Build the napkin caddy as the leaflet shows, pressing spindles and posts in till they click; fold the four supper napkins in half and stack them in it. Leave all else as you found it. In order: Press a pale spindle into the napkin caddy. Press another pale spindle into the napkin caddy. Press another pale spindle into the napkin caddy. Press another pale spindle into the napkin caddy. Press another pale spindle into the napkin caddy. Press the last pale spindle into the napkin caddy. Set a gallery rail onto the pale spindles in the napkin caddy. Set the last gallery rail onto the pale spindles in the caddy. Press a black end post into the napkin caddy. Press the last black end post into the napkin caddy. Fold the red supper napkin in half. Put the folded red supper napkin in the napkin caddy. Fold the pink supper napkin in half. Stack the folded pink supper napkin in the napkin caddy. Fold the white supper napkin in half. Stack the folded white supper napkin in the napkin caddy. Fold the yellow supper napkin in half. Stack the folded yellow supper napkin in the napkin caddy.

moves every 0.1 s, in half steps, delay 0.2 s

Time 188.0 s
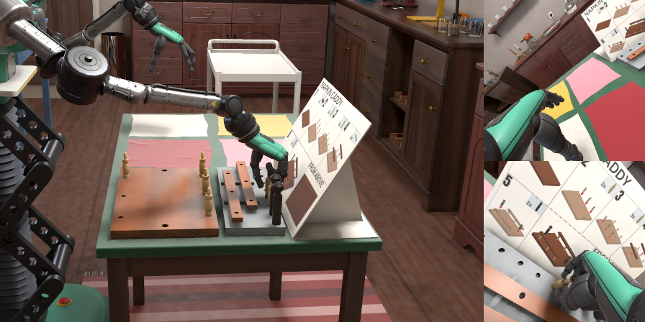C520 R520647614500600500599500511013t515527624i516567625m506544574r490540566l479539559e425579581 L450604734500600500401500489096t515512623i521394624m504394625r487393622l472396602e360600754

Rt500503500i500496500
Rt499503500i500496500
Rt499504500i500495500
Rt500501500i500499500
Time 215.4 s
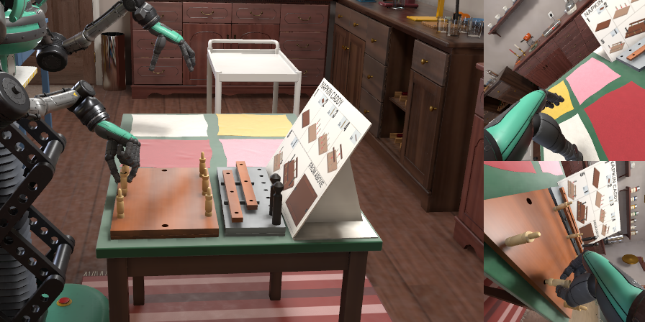C520 R434644610506587450599499512003t516534624i516559625m507545563r489543556l478542551e391586550 L450604734500600500401500489096t515512623i521394624m504394625r487393622l472396602e361600754

hold
R504502500
hold
hold
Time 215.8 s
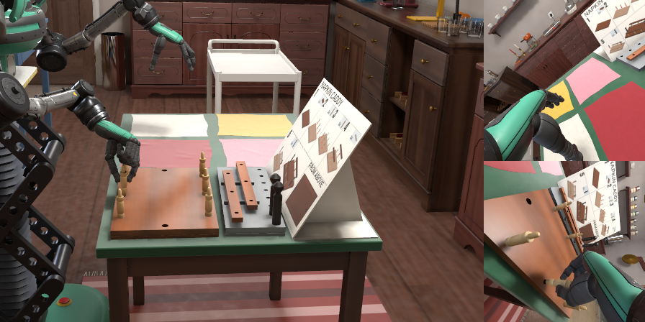C520 R434644610506587450599500512003t516534624i516559625m507545563r489543556l478542551e391585550 L450604734500600500401500489096t515512623i521394624m504394625r487393622l472396602e361600754

hold
R501502502
R500502504
R500504504
hold
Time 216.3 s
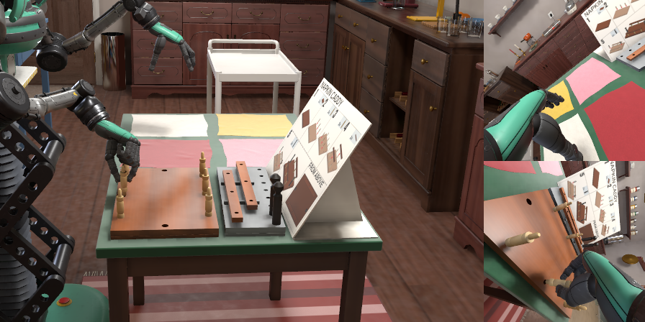C520 R434644610506587450599499511003t516534624i516559625m507545563r489543556l478542551e391586550 L450604734500600500401500489096t515512623i521394624m504394625r487393622l472396602e361600754

hold
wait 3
R503508501
R503510501
R503510501
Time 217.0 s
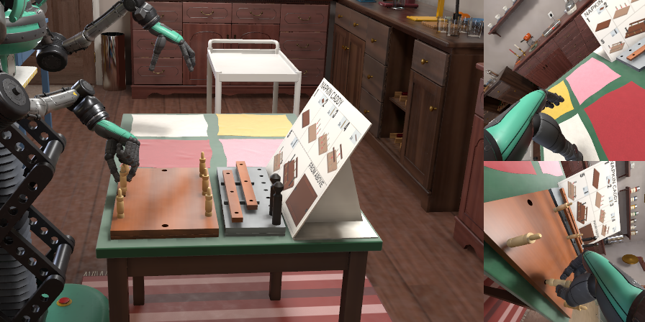C520 R433644611506587450599499511003t516534624i516559625m507545563r489543556l478542551e391586551 L450604734500600500401500489096t515512623i521394624m504394625r487393622l472396602e361600754

R502510499
R502512499
R503502501
hold
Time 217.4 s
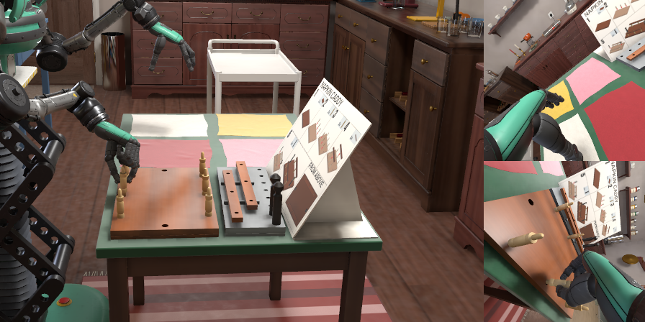C520 R433645611506587450599499511003t516534624i516559625m507545563r489543556l478542551e391586551 L450604734500600500401500489096t515512623i521394624m504394625r487393622l472396602e361600754

hold
hold
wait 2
R501502497
R499502498
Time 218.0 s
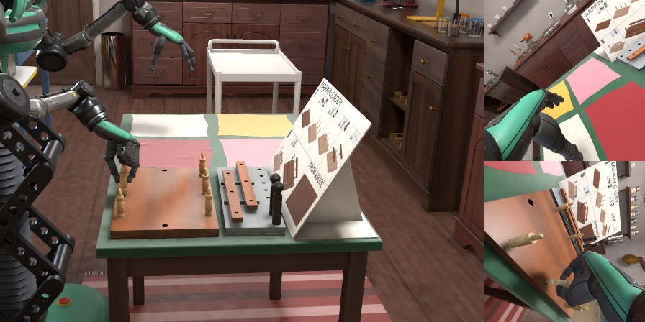C520 R433645611506587450599499511002t516535624i516559625m507545563r489543556l478542551e391586551 L450604734500600500401500489096t515512623i521394624m504394625r487393622l472396602e361600754

R500504500
hold
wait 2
Rt500510497i501492498
R503506501
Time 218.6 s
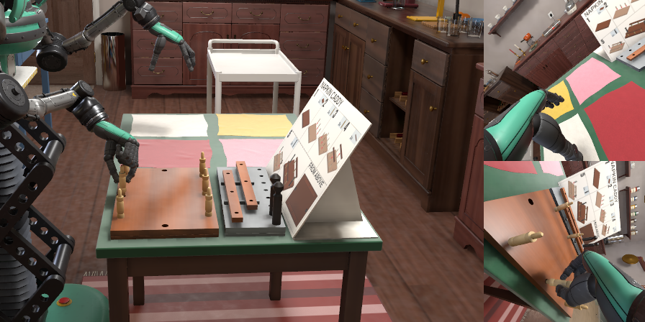C520 R433644611506587450599499511002t516535624i516559625m507545563r489543556l478542551e390586550 L450604734500600500401500489096t515512623i521394624m504394625r487393622l472396602e361600754

R503508501
R502510499t501510497i502489497
R502510499
R502510499
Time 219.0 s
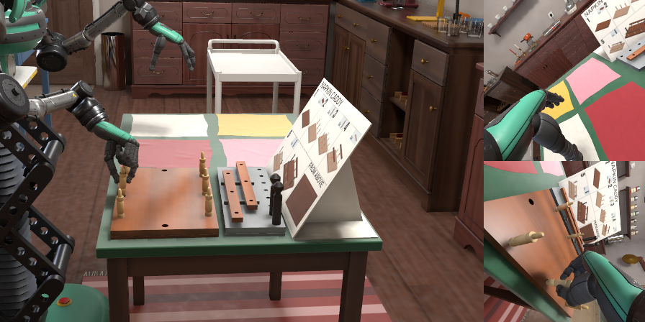C520 R433645611506587450599499511002t516535624i516560625m507545563r489543556l478542551e390586551 L450604734500600500401500489096t515512623i521394624m504394625r487393622l472396602e361600754

R503502501
hold
hold
hold
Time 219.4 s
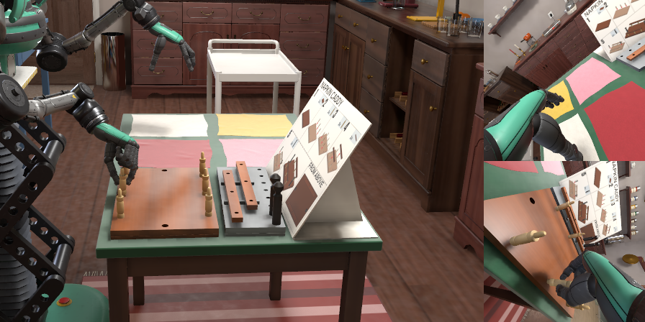C520 R433645610506587450599499511002t516535624i516559626m507545563r489543556l478542551e390586551 L450604734500600500401500489096t515512623i521394624m504394625r487393622l472396602e361600754

hold
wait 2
R501506502
hold
R500506504
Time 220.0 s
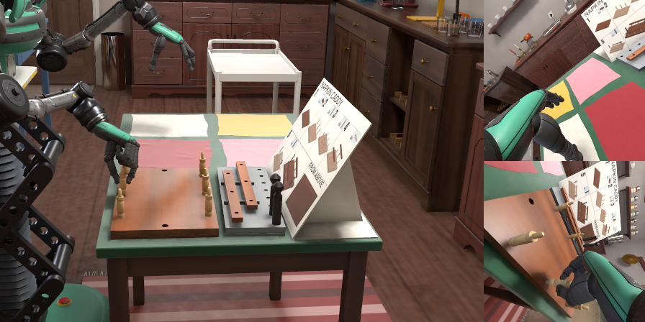C520 R433645610506587450599499511002t516535624i516559626m507545563r489543556l478542551e390586551 L450604734500600500401500489096t515512623i521394624m504394625r487393622l472396602e361600754

R500508504
hold
hold
R501506502
